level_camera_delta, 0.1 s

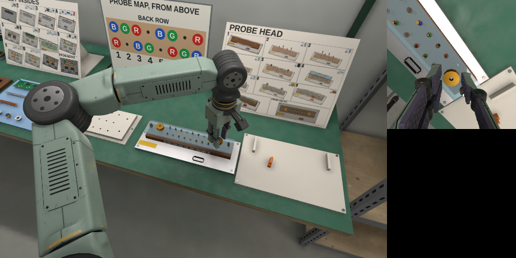R 75 543 411, 0 100 0, 82 0 58, 30. Base. Camera 621, -1 77 63, 100 1 0

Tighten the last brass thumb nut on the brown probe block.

R500502500500446500500 B500500500
